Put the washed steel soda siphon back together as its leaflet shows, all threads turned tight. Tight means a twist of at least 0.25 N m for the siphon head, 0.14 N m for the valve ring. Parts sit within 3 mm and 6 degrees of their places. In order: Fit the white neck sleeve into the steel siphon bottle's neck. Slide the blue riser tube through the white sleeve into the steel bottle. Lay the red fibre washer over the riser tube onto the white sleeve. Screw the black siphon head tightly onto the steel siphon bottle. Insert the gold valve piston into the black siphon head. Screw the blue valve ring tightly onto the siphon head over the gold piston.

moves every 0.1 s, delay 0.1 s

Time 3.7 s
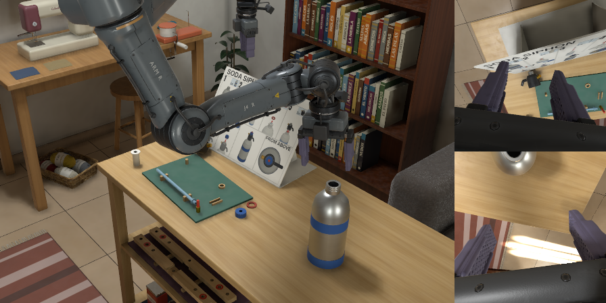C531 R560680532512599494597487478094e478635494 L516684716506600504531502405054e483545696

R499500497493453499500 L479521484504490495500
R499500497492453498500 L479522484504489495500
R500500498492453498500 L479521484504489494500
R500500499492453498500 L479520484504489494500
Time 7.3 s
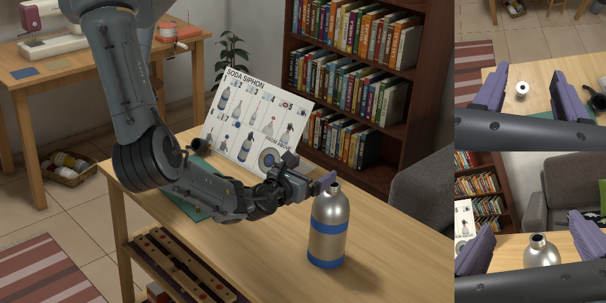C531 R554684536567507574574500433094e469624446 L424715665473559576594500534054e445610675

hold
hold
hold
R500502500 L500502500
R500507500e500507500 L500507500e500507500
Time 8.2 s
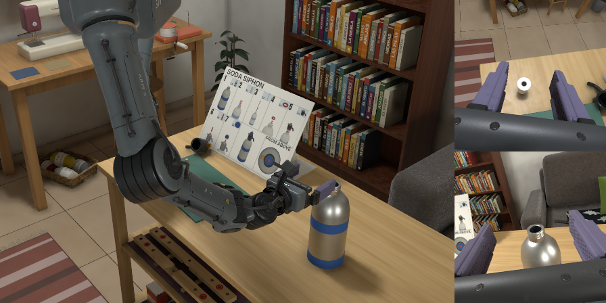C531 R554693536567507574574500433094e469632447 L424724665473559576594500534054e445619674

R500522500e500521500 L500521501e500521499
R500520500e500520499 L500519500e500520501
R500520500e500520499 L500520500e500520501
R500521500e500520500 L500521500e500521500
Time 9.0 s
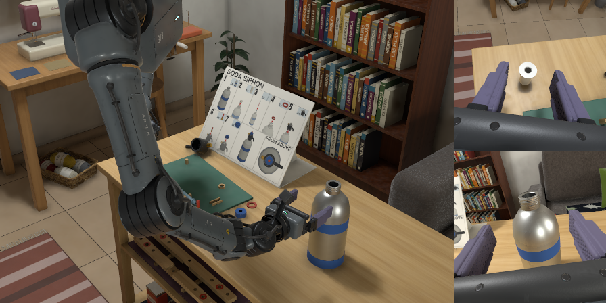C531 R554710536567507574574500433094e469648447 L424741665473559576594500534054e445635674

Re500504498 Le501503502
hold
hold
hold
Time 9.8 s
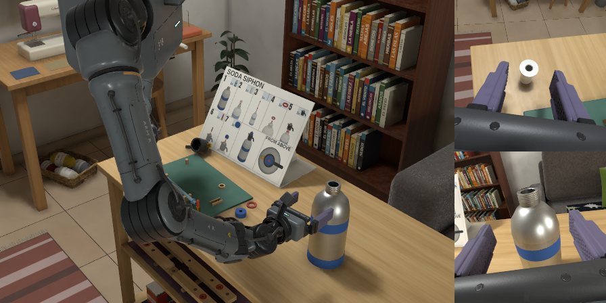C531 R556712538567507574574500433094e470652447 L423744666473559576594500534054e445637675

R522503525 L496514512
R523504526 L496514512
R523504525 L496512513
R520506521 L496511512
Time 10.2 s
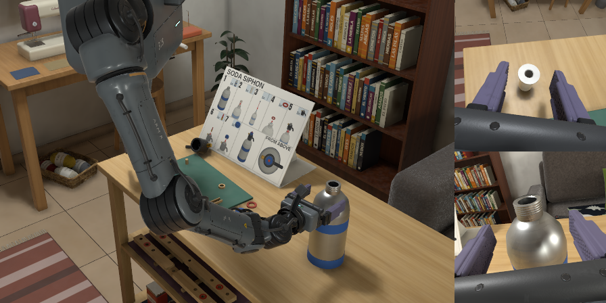C531 R567713550567506574574500433094e478656461 L421750672473558577594500534054e442639672

R515509517499499501500 L496510510
R508511509 L497508508
R503509503500500500500 L498505506
R500506501 L498503503
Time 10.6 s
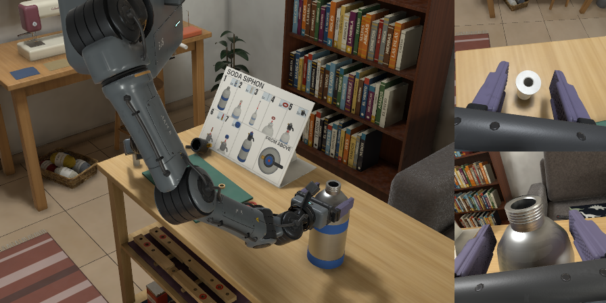C531 R571717555566507575575500434094e482657468 L420753675473558577594500534054e440640671

hold
hold
R500500500500500500460 L500500499500500500460
R500500500500500500460 L500500500500500500460
R500500500500500500460 L500500500500500500460
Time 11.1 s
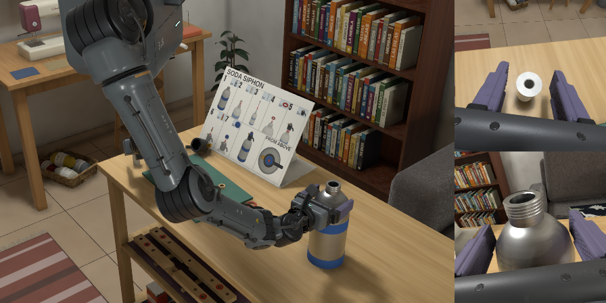C531 R571718555566507575575500434094e482657469 L420754676473558576594500534054e440640670

hold
L500500500500500500460
R500500500500500500490 L500500500500500500463
R500500500500500500490
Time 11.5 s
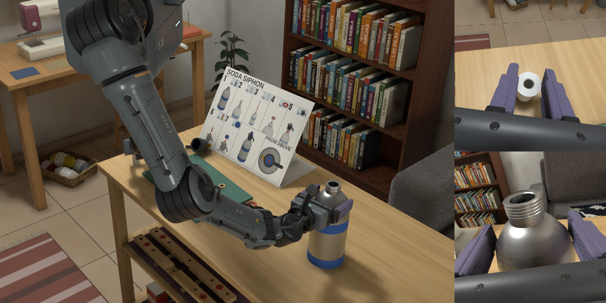C531 R571718555566507575575500434091e482657469 L420754676473558576594500534031e440640670

R500500500500500500490
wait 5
L502490499
L507481498
L521480495500501499500
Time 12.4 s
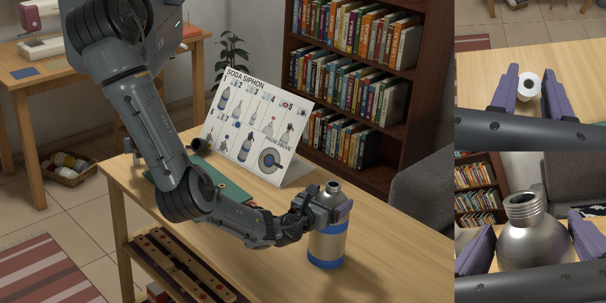C531 R571718555566507575575500434091e482657469 L421750675473559576594500534031e441637673

L537485488499503499500
L551490482497508497500
L558493479496514495500
L561494477495518495500
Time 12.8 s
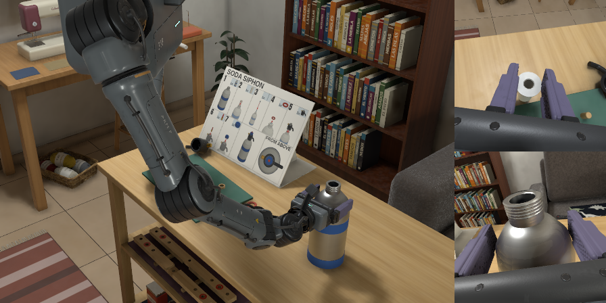C531 R571718555566507575575500434091e482657469 L441744668485563576598496522031e456637678

L560494475494519496500
L558494473493519497500
L557494471493519498500
L556493469494519499500
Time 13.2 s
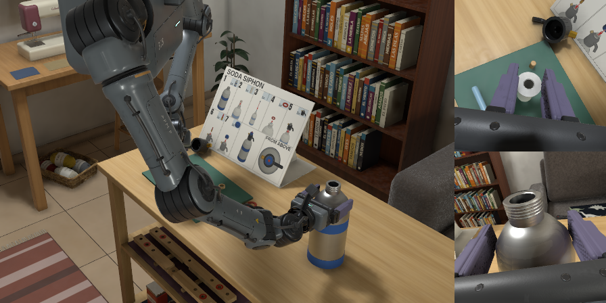C531 R571718555566507575575500434091e482657469 L464742658507570571600493497031e475638678

L555492466494520500500
L553490464494521501500
L552489463495521501500
L550487461497522502500
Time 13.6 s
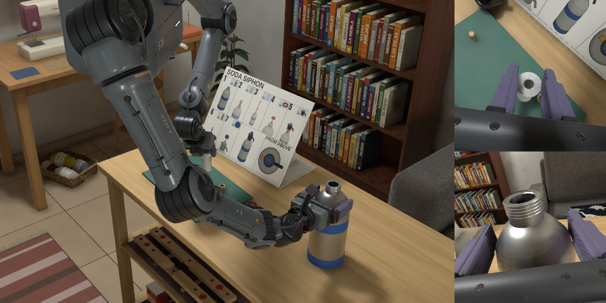C531 R571718555566507575575500434091e482657470 L488738643528576559594491467031e494636675

L548485459498522503500
L545483457499522503500
L543482456501522502500
L541479454502522501500
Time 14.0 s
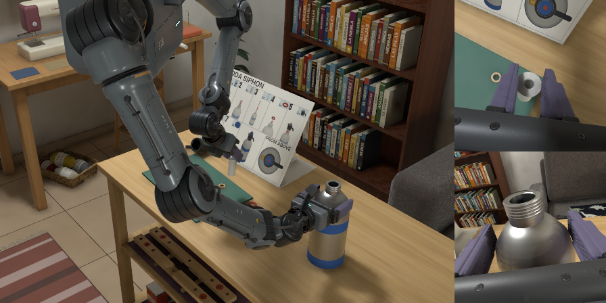C531 R571718555566507575575500434091e482657469 L511730622544578544575494434031e508634669

L538476453503523501500
L535475452504523499500
L533473451505522497500
L530471450505521496500
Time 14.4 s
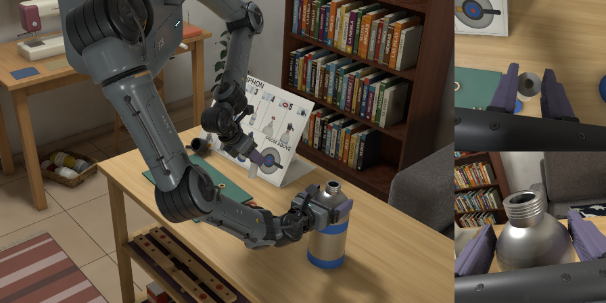C531 R571718555566507575575500434091e482657469 L525720604556576532552498415031e513635664

L527470450504521495500
L525468449504521493500
L524467449503520492500
L523467449501519491500
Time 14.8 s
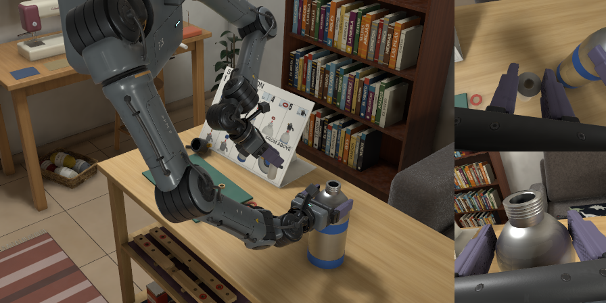C531 R571718555566507575575500434091e482657470 L539705579572568514519501402031e525636649

L523467450500518491500e528486468
L523469453500514492500e523487472
L522474459500510494500
L519481470499506497500
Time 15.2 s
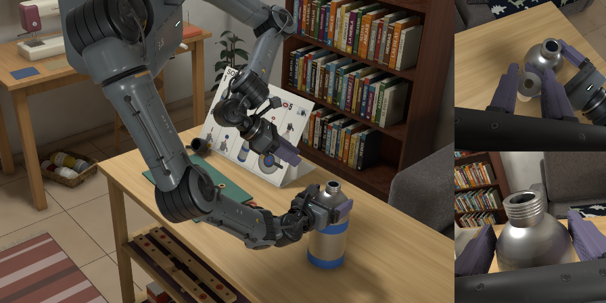C531 R571718555566507575575500434091e482657470 L548693560580559499498501400031e533631639

L515488481
L508495491500500500500
L502499497
hold
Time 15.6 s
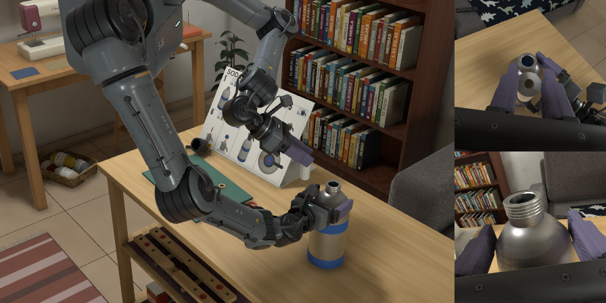C531 R571718555566507575575500434091e482658469 L553688553581558496495501400031e535631635

L501499500
hold
L502500500
L511500500
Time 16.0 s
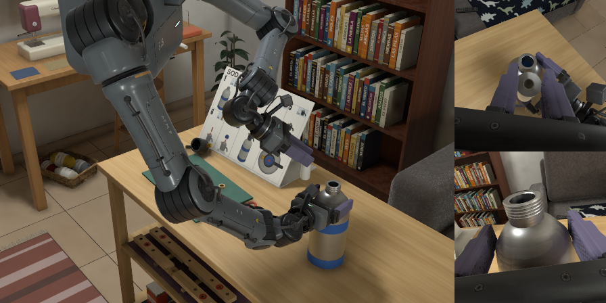C531 R571718555566507575575500434091e482658469 L553688553581558496495501400031e535631635

L523500500
L534500499
L539501499
L531505499
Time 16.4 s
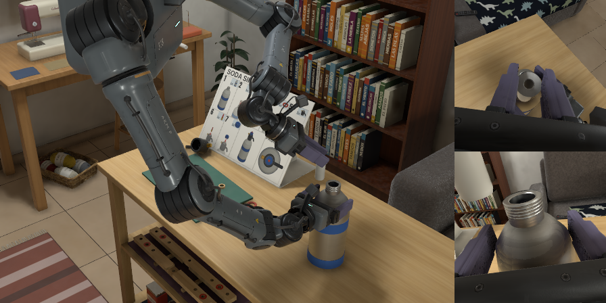C531 R571718555566507575575500434091e482658469 L565688553581558497495501400031e537628635

L518510500
L507513500
L502515500
L500519499
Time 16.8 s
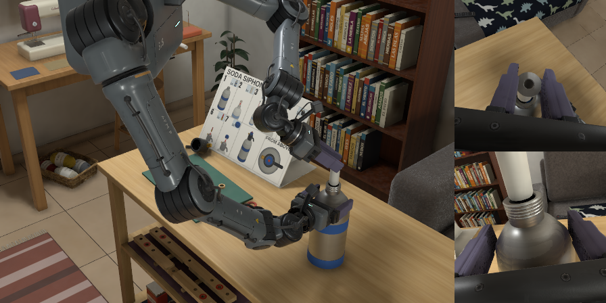C531 R571718555566507575575500434091e482658469 L572694552581558496495500400031e542621631

L500523500
L500522500
L500518501
L500511501
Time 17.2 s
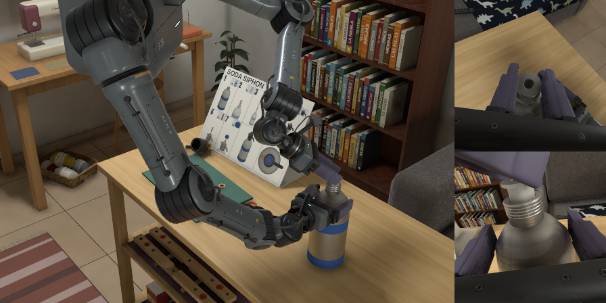C531 R571718555566507575575500434091e482658469 L572702552581558496495501400031e544620626

hold
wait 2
L500500500500500500517
hold
hold
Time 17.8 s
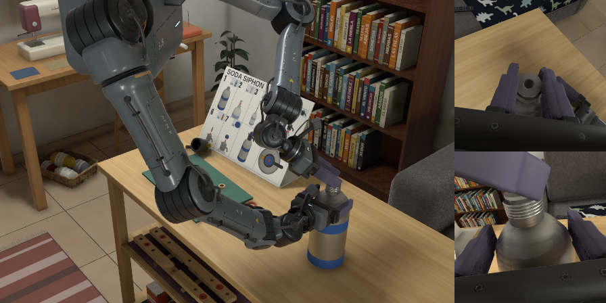C531 R571718555566507575575500434091e482658469 L572704552581558496495500400031e545620624

hold
hold
hold
L496496501
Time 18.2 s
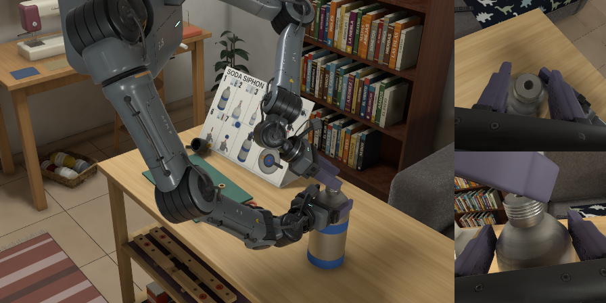C531 R571718555566507575575500434091e482658469 L572704552581558496495500400048e545620624

L489487502
L479485506503502504500
L467491514508504510500
L458502524512506514488
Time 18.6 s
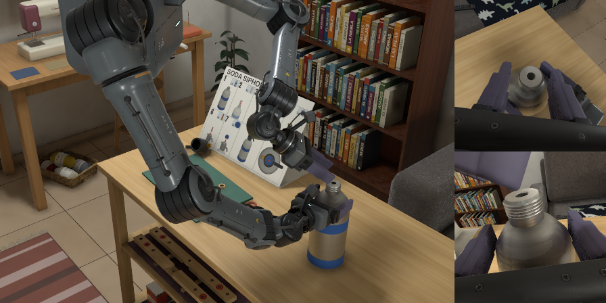C531 R571718555566507575575500434091e482658469 L563699555577564497492505400048e538627635

L452513531514508516500
L450520534514510517500e445534542
L449525534513511518500e446525539
L449528533511512517500e448518531
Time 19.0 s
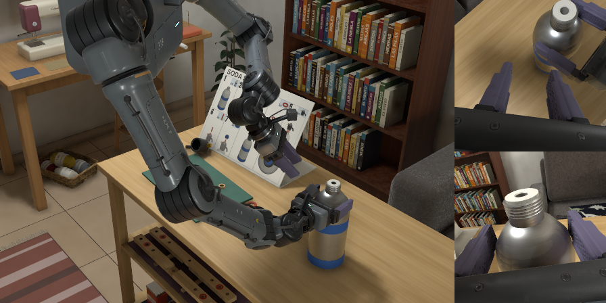C531 R571718555566507575575500434091e482657469 L541707570557582503474521406036e513643653

L449530531510513517500e453513525
L450530530509513516500
L449531530507513516500
L450532530506513516500
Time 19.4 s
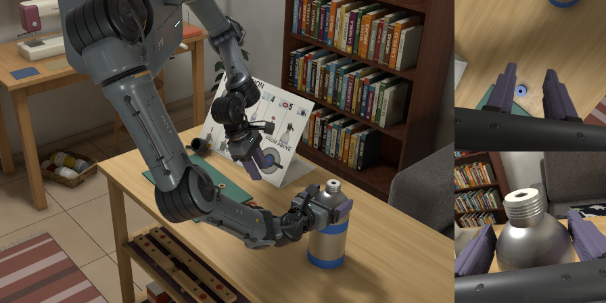C531 R571718555566507575575500434091e482657469 L521718582539592505454524415036e499646661

L449533530505513516500
L448534529503514515500
L448533528502514515500e511482512
L450531528501512514500e502489510
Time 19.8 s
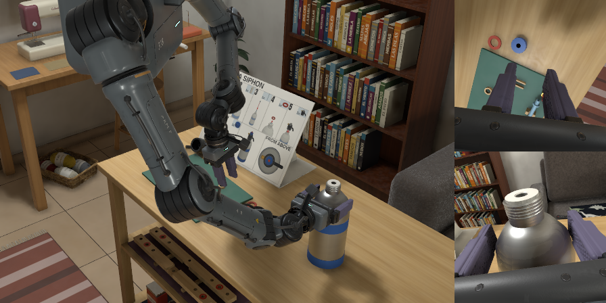C531 R571718555566507575575500434091e482657469 L496735596515599505430515430036e500639669

L451528525500511512500e500492508
L462522521499509508500
L472515515499506506500
L483508509499503503500
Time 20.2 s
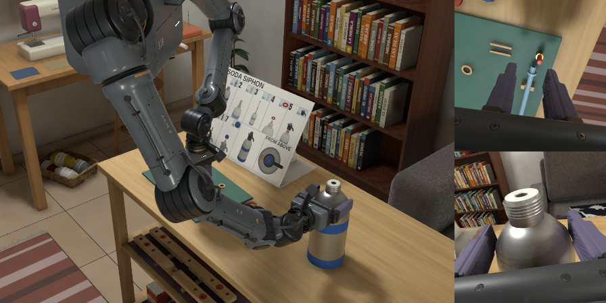C531 R571718555566507575575500434091e482657469 L479745605502600504420504440036e500637672

L493503505500501501500
hold
hold
hold
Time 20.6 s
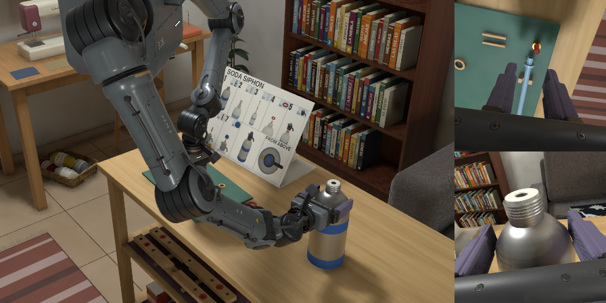C531 R571718555566507575575500434091e482657470 L477745606501600504419503441036e499636672

L500511499
L501523499
L501530500
L501531501
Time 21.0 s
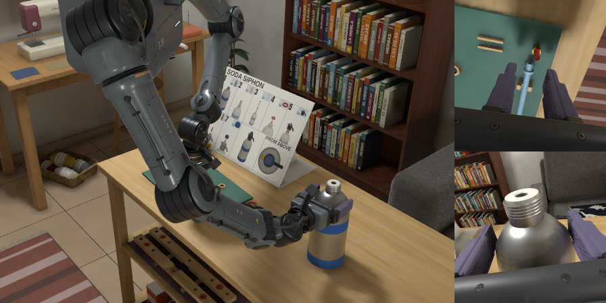C531 R571718555566507575575500434091e482657470 L477754606501600504419503441036e499640668

L500526501
L500519500
L500510500
L500503500
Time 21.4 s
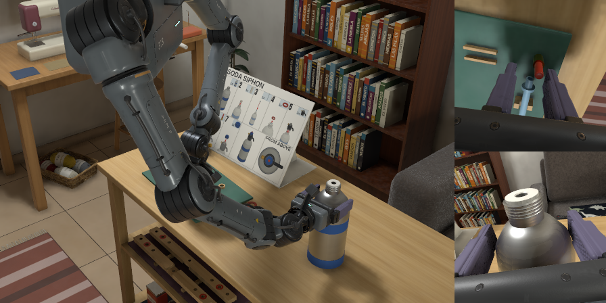C531 R571718555566507575575500434091e482657470 L477763606501600504419503441036e499644665

hold
L500500500500500500464
L500500500
hold
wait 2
